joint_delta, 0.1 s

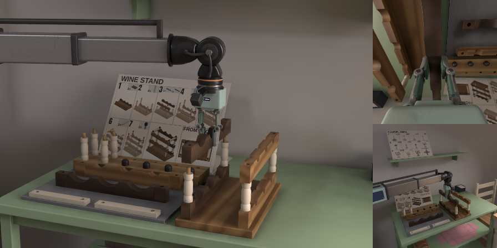R joints -11 91 219 215 0 -91 102, 927 171 977, 0 0 -100, -100 1 0, 24. Torso joints 707. Camera 1332 -1122 1336, -33 92 -23, 94 34 1

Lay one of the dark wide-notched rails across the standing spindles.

R501493499499507510499476
